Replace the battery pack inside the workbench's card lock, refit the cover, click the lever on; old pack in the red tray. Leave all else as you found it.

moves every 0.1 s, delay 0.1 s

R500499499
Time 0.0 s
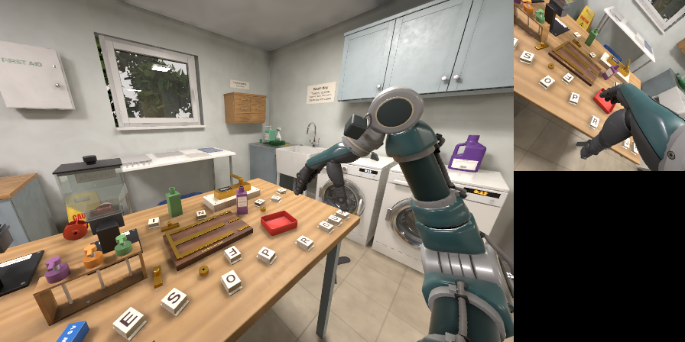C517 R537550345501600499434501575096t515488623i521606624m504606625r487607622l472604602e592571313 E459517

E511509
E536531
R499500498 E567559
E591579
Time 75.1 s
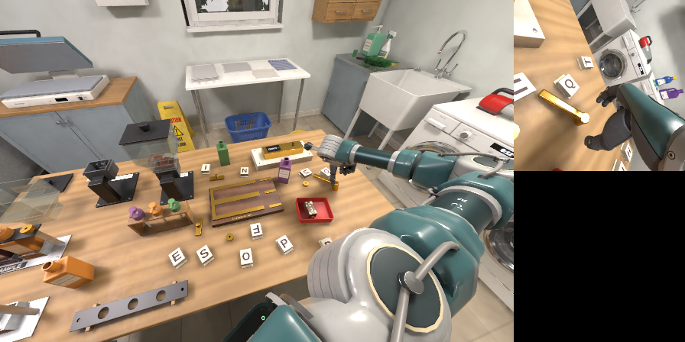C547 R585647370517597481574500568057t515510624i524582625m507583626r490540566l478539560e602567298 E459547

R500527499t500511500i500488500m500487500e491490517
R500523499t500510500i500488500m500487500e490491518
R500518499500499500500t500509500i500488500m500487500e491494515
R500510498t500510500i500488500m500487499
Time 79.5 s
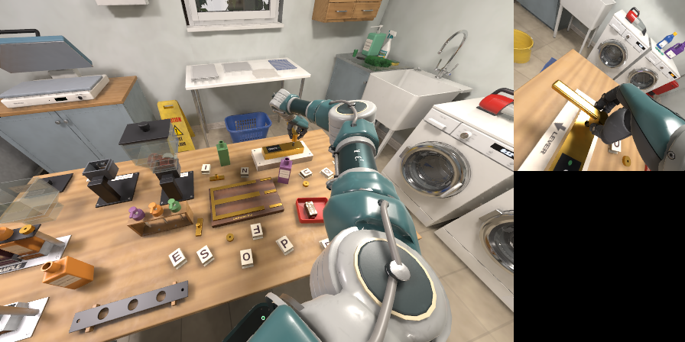C547 R544630425495600505594503533015t515529624i524557625m503561626r490543556l478542551e554563338 E459547

R500506499
R500506497t501531487i497489495
R500506497
R500508498
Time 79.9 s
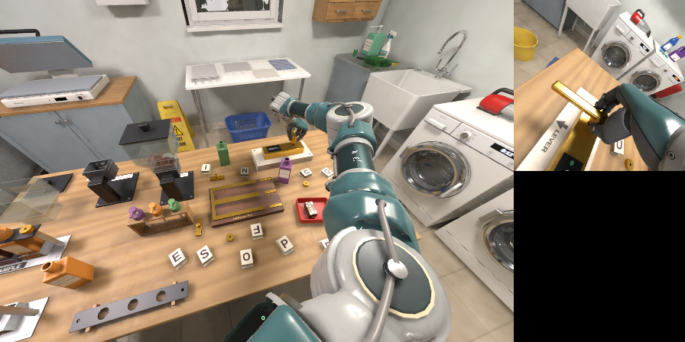C547 R545633425495600505594503534015t514529624i523557625m503561626r490543556l478542551e553564338 E459547

R499508498
R499506498
R500504498m503480490
hold
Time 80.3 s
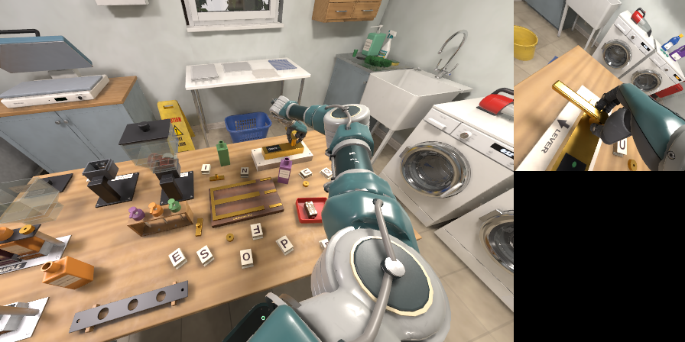C547 R545636425495600505594503534016t513529624i523556624m508562626r490543556l478542551e553565338 E459547

hold
Rt504531488i498491496m494481491
hold
hold
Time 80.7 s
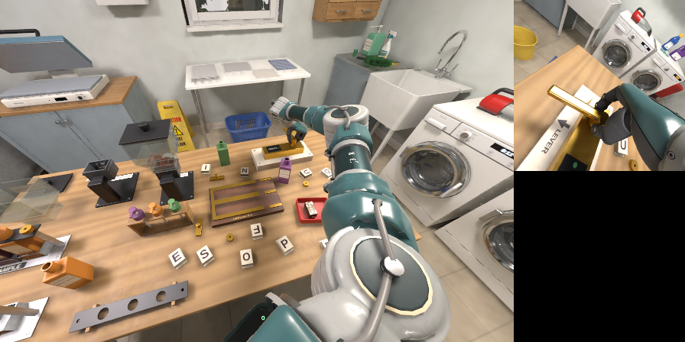C547 R545636426495600506594503534016t511529624i523556624m509563626r490543556l478542551e552565338 E459547

R500498497t506531488m496479490
R500498496
hold
hold
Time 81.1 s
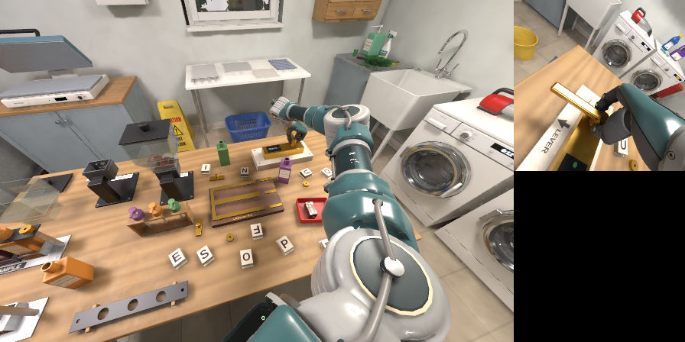C547 R545636425495600506594503534016t513529624i523556624m509563626r490543556l478542551e553565338 E459547

R500498497
hold
Rt504524492i499493498m497484493
R500499497t501508498i500498499m499494498
R500500497t500499500i500501500m500501500
R500500497499501500500t499499500i500501500
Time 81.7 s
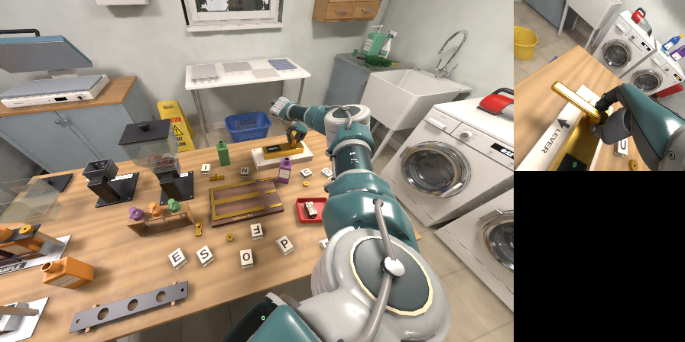C547 R545636425495600506594503534019t513527624i523558625m509565627r490543556l478542551e553565338 E459547

R500499497499502499500t499498500i500501500m500501500
R499499497498503499500t500498500i500502500m500502500
R499498497498504499500t500495500i500507500m500506499r500499501l500499501
R500491497498504499500t501491500i500515500m499511498r500500503
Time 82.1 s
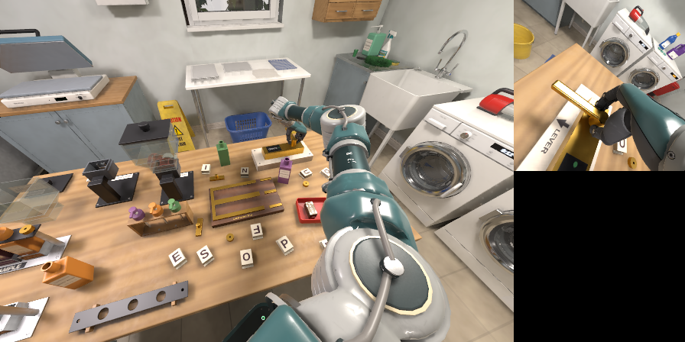C547 R544636425496600503595503530025t513525624i524561625m509568627r490543556l478542551e550566339 E459547

R500484496498504498500t501494500i500517500m498510498r500499504l501498505
R498479496t502497500i500510500m498505499r501497505l501499503
R496479496i500502500m498500500r500498506l501499506
R491485495r500500504
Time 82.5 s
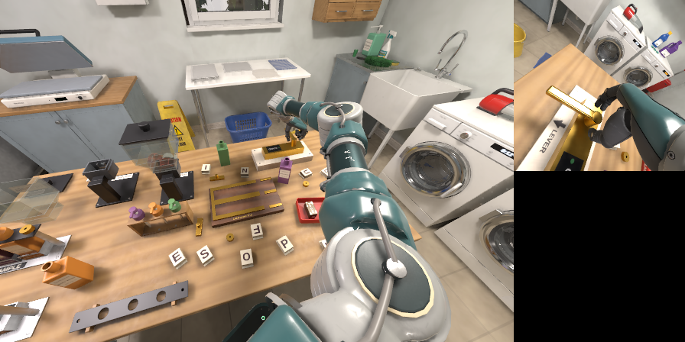C547 R544629424498600502596501526042t515519624i524576625m507576625r490540562l478540555e549563339 E459547

R486493494r500501503l500499504
R485500494r500500502l500500502
R488504495
R494508496500501500500
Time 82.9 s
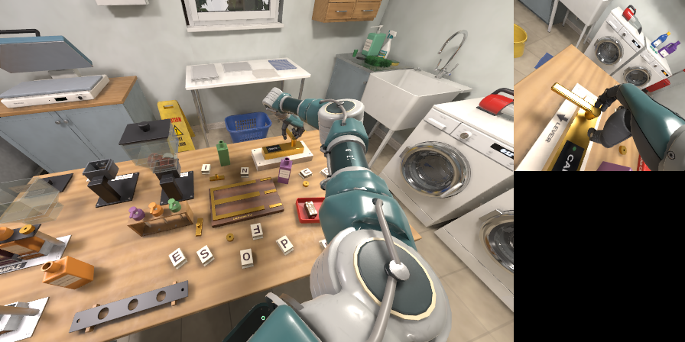C547 R539629423498600501596501527041t515519624i524574625m506575625r490541565l478539559e548563339 E459547

R499511497
R500515498i500500501m500499501
R499519498
R499519498
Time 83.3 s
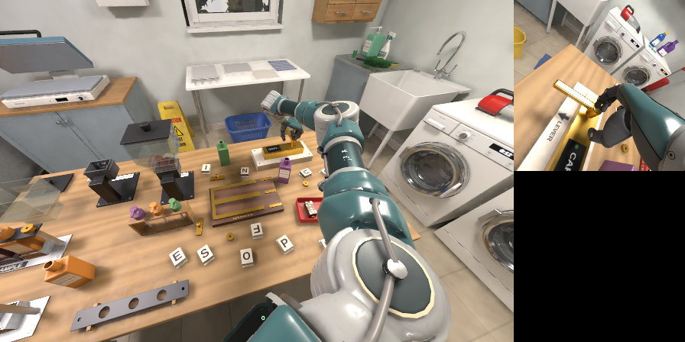C547 R539630425500600504597499525040t515519624i524573624m506574624r490541566l478539559e546565342 E459547

Rm500500502
R499512498
R498505498i500502502
R500499499m500501502
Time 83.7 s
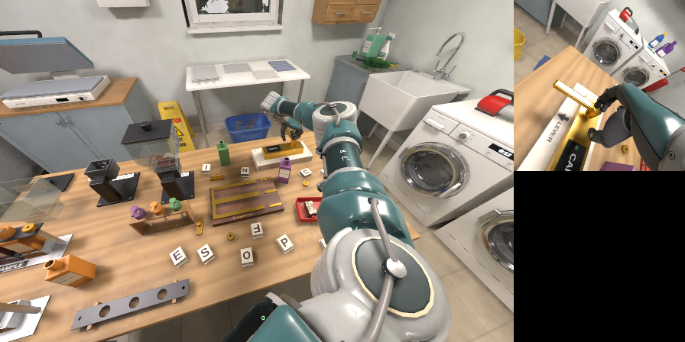C547 R539630424500600503597499525039t515519624i524573625m506574625r490541566l478539559e546564341 E459547

R502494499i500503501
R509494501
R515495501i500501500
R515502500i500499499m500500499
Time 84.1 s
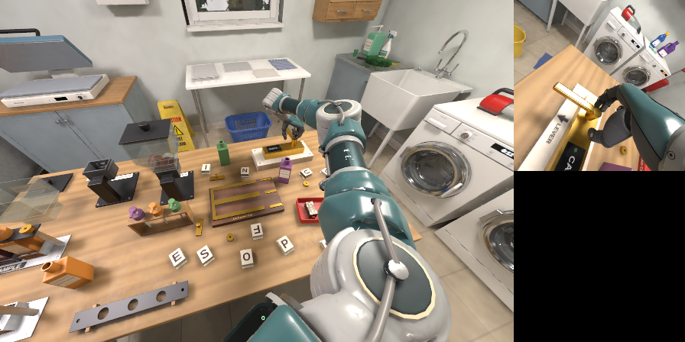C547 R543628424498600501597501526041t515519624i524576626m506575626r490541566l478539559e548563339 E459547

R511510499
R505517499
R501519498
R500514498
